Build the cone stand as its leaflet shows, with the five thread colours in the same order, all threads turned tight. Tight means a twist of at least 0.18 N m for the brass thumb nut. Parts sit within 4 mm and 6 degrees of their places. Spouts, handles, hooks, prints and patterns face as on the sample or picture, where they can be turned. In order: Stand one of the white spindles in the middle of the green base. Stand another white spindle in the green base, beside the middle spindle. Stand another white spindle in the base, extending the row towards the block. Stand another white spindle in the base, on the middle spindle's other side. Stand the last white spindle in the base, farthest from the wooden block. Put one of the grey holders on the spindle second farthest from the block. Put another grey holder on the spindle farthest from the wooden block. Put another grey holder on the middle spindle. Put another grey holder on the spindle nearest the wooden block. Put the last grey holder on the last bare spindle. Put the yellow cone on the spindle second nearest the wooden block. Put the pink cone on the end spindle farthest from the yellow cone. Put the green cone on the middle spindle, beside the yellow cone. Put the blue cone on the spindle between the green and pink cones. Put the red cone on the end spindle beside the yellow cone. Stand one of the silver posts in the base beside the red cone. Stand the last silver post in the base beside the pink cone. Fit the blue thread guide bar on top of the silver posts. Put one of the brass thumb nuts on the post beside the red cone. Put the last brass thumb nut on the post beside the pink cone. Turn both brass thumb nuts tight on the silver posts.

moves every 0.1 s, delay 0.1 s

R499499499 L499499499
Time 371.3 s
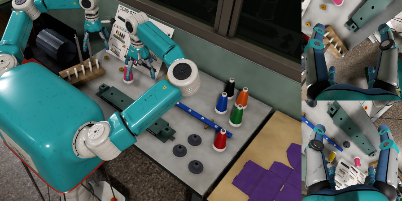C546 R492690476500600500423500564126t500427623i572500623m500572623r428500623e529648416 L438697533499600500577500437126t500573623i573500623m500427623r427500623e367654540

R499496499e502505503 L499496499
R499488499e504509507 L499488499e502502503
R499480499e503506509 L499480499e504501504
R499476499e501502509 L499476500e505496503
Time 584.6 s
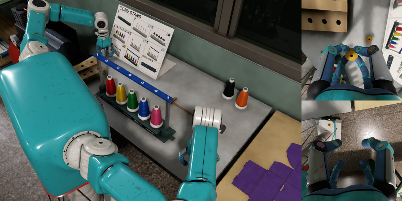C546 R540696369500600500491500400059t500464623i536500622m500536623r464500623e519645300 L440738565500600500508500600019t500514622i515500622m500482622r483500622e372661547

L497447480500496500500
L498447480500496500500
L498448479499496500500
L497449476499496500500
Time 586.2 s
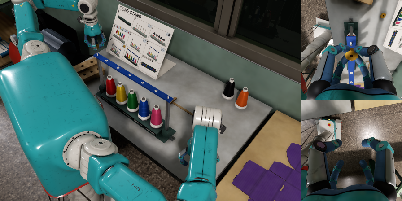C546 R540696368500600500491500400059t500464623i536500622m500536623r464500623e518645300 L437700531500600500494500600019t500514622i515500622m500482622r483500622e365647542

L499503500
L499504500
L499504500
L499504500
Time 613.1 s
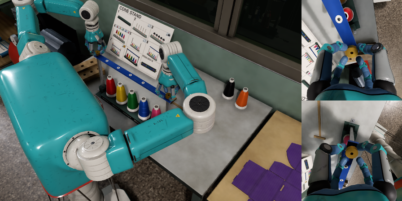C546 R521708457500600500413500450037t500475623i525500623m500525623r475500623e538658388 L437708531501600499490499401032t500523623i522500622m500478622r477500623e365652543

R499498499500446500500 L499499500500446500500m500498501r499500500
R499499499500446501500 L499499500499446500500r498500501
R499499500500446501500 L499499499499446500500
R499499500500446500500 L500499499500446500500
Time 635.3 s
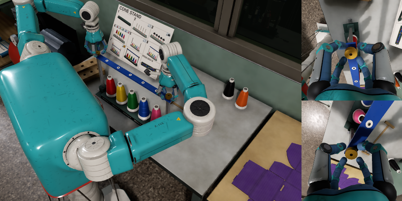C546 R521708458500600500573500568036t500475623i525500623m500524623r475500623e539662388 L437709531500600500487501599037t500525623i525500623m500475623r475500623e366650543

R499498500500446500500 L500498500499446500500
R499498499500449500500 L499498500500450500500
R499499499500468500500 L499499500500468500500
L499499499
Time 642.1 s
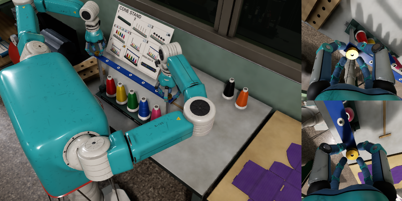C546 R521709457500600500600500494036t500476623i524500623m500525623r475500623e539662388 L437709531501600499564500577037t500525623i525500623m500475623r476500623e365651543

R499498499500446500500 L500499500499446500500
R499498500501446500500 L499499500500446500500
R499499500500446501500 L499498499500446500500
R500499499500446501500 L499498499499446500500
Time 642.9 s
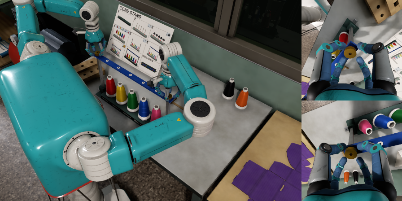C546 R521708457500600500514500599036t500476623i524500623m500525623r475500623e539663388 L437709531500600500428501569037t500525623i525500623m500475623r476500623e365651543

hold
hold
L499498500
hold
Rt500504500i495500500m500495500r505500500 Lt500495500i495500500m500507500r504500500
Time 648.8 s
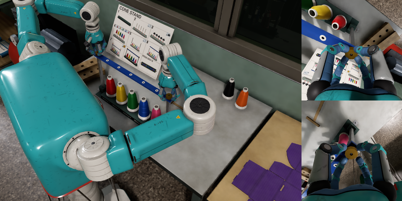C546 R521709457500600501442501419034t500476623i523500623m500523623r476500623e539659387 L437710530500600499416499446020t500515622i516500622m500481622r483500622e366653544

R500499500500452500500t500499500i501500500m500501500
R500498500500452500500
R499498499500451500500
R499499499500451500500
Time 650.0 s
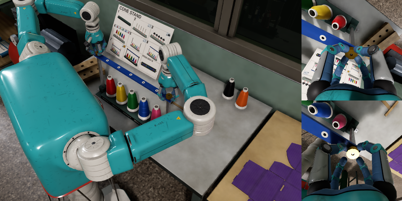C546 R521709457500600500560500420033t500477623i523500623m500523623r477500623e539660388 L437710530500600499416499446020t500515622i516500622m500481622r483500622e366653544

R499498500500522500500t500504500i495500500m500495500r506500499
R499498499500539500500t500504500i498500500m500495500r504500500
R499499499500547500500t500504500i501500500m500499500r503500500
R499499500500548499500t500504498i492500497m500493497r506500497 Lt500482489i471501481r528501481
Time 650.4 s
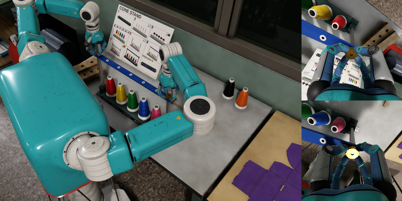C546 R521708457500600500523500403024t500481623i521500624m500518623r483500623e539660387 L437710530500600499416499446020t500515622i516500622m500481622r483500622e366653544

R499499500500549499500t500511494i480500490m500482490r517500490
R499499500500549500500t500515491i475500486m500477486r521500487 Li471501480r528501481
R500498499500549500500t500517491i472500484m500475485r523500486 Li471501480r528501481
R500498499500547499500t500519489i469500481m500474483r525500484 Li471501480r528501481
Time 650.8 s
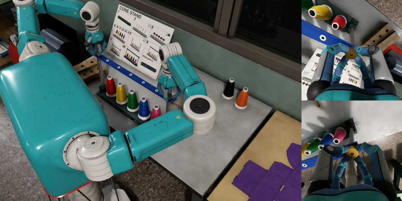C546 R521709458500600500452500412021t500482622i520500623m500516622r485500622e539659388 L437710530500600499416499446020t500515622i516500622m500481622r483500622e366653544

R499499500500500500500t500522486i467500478m500475483r526500482 Li471501480r528501481
Rm500476484 Li471501480r528501481
R500498499m501476484r524499483 Li471501480r528501481
Rt500522487i467499479m501477485r524499484 Li471501480r528501481
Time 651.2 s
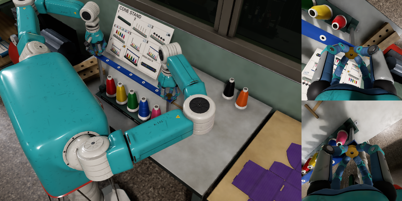C546 R521709458500600500444500417019t500481622i520500623m500513621r487500621e539659388 L437710530500600499416499446020t500515622i516500622m500481622r483500622e366653544

Li471501480m500531478r528501481
Ri467499478m501477485r524499484 Li471501480r528501481
R500498500500500500500i467498478m501477485r524498484 L499499499500501500500i471501480r528501481
R500498499500501500500i467498478m502477485r523498484 L499499499500502500500i471501480r528501481
R500498499500503500500i467498478m502477485r523498484 L499499500500504500500i471501480r528501481
R500499500500507500500i467498478m502477485r523498484 L499499500500506500500i471501480r528501481
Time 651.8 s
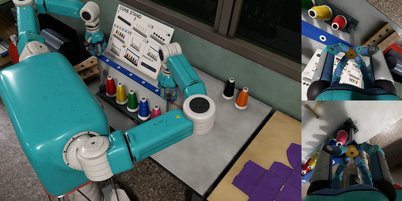C546 R521709457500600500442500419019t500481622i520500623m500514621r487500621e539659388 L437710530500600499415499448020t500515622i516500622m500481622r483500622e366653544

R500499500500510500500t500523486i467498478m502477485r523497484 L499499500500507500500i471501480r528502481
R500499499500511500500i467497477m502477485r523497484 L499499500500507500500i471502480r528502481
R500499499500508500500i467497477m503477485r523497484 L499499499500505500500i471502480r528502481
Ri466497477m503478486r523497484 Li471502480r528502481
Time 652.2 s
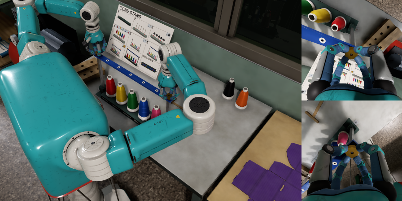C546 R521709458500600500431500427019t500481622i520500623m500513621r487500621e538659388 L437710530500600499410499456020t500515622i517500622m500481622r483500622e366653544

Ri467497478m503478486r523497485 Li471502480r528502481
Ri467497477m503478486r523496484 Li471502480r528502481
Ri467496477m503478486r523496485 L500499500i471502480r528502481
Ri467496478m503478487r523496485 L500499500500502500500i471502480r528502481
Rt501523486i467496477m503479487r523496485 L499499500500503500500i471502480r528502481
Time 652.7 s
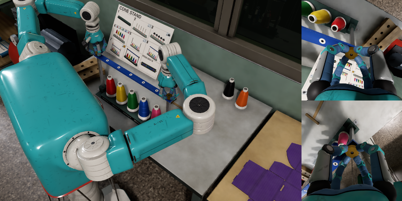C546 R521709458500600500431500428019t500481622i520500623m500513621r487500621e538659388 L437710530500600499410499457020t500515622i516500622m500481622r483500622e366653544

Rt501523486i467496477m503479487r522496485 L499499500500504499500i471502480r528502481
Rt501523486i466496477m504479487r522496485 L499499499500505499500i471502480r528502481
Rt501523486i467496477m504479487r522496486 Li471502480r528502481
Rt501523486i466496477m504479487r522495486 Li471502480r528502481
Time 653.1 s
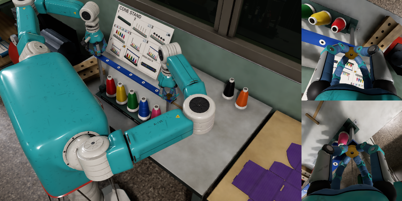C546 R521709458500600500431500428019t500481622i520500623m500513621r487500621e538659388 L437710530500600499408500461020t500515622i516500622m500481622r483500622e366653544

Rt501523486i466496477m504479488r522495486 L500499500i471502480r528502481
Rt501523486i466496477m504480488r522495486 Li471502481r528502482
Ri466495477m504480488r522495486 Li471502481r528502482
Rt501523485i466495477m504480488r522495486 L499499499501502500500i471502480r528502481
Rt501523485i466495476m504480488r521495486 L499499499501503500500i471502480r528502481
Rt501523485i466495476m504480488r521495486 L500499500500504500500i471502481r528502482
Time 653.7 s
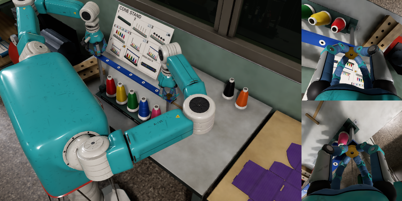C546 R521709458500600500431500428019t500481622i520500623m500514621r487500621e538659388 L437710530500600499407500463020t500515622i517500622m500481622r483500622e366653544

Rt501523485i466495476m505480488r521494486 L500499500500505500500i471502481r528502482
Rt501523486i466495477m505481489r521494487 L499499500500504500500i471502480r528502481
Rt501523486i466495477m505481489r521494487 Li471502481m501532478r528502482
Rt501523486i466495476m505481489r521494487 Li471502481m501532478r528502482
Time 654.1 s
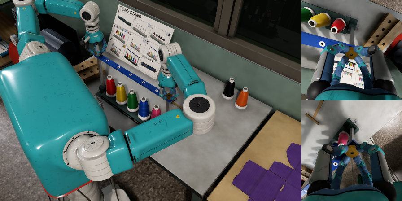C546 R521709458500600500431500428020t500481622i520500623m500514622r487500622e538659388 L437710530500600499406500466021t500515622i517500622m500481622r483500622e366653544

Rt501523486i466495476m505481489r521494487 Li471502481m501532478r528502482
Rt501522487i467496477m503482490r520496488 Lt500483490i472502482m501530479r527502483
Rt500511495i482498492m502491496r510497495 Lt500491496i485501493m500516492r514501493
Rt500499500i500500501m500499500r501500500 Lt500501500i499500500m500500501r500500501
Rt500498500i501500500m500501500r499500500 Lt500502500i501500500m500499500r499500500
Rt500498500i502500500m500503500r497500500 Lt500503500i502500500m500498500r498500500
Rt500498499i503500499m500504499r496500499 L500500499t500503499i503500499m500497499r497500499
Rt500495500i505500499m500510500r490500500 Lt500508500i507500500m500494500r493500500
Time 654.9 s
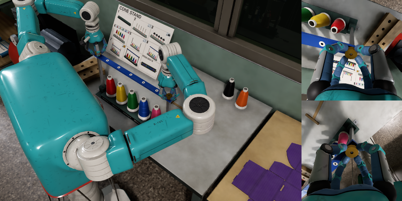C546 R521709458500600500430500428026t500477622i523500623m500517622r483500622e539659388 L437710530500600499406500467027t500518622i520500623m500478623r480500622e366653544

Rt500494500i504500500m500509501r489500501 Lt500507501i507500500r493500501
Rt500497500r492500501 Lt500506501m500497500r495500501
Rt500500501m500504501r496500501 Lt500503501m500499501
hold
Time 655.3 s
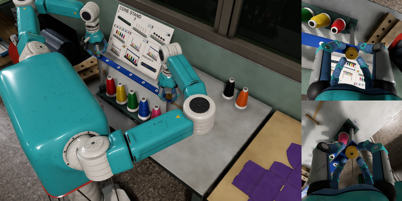C546 R521709457500600500430500429039t500473623i527500623m500525623r474500623e539659388 L437710530500600499406500467040t500526623i527500623m500473623r474500623e366653544

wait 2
R499496500 L499497500
R499486500 L499486500
R500475499 L498475500
R505471494 L494471503
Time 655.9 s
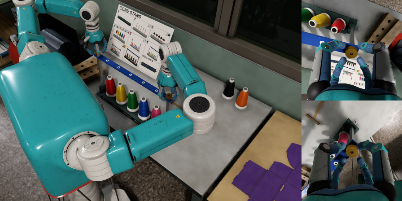C546 R521705458500600500430500429039t500474623i527500623m500526623r473500623e538656388 L437706531500600499406500467040t500526623i527500623m500473624r474500623e365652543

R510472489 L489472509
R518477482 L481477517
R523482477 L475482522
R523486477 L475486521
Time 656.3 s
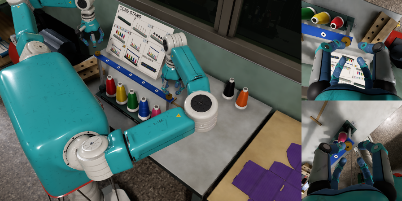C546 R527695452500600500430500429039t500474623i527500623m500526623r473500623e540651380 L431696536500600499406500467040t500526623i527500623m500473624r474500623e357645538

R518490481 L480489517
R510494490 L488494510
R503497497
hold
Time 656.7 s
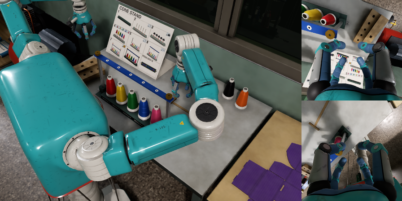C546 R534691446500600500430500429039t500474623i527500623m500526623r473500623e542650375 L424692542500600499406500467040t500526623i527500623m500473624r474500623e352641533

hold
hold
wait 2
L500500500
hold
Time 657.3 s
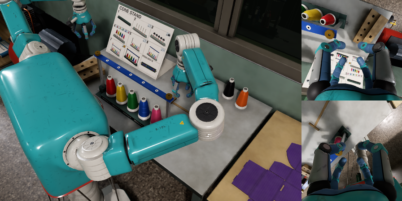C546 R534691446500600500430500429039t500474623i527500623m500526623r473500623e542650375 L424692542500600499406500467040t500526623i527500623m500473624r474500623e352641533

hold
hold
hold
hold
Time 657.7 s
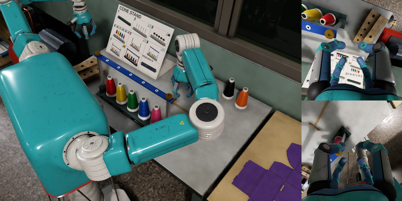C546 R534691446500600500430500429039t500474623i527500623m500526623r473500623e542650375 L424693542500600499406500467040t500526623i527500623m500473624r474500623e352641534

hold
hold
hold
hold
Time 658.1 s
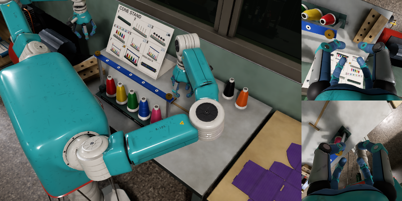C546 R534691446500600500430500429039t500474623i527500623m500526623r473500623e542650375 L424693542500600499406500467040t500526623i527500623m500473624r474500623e352641534

done
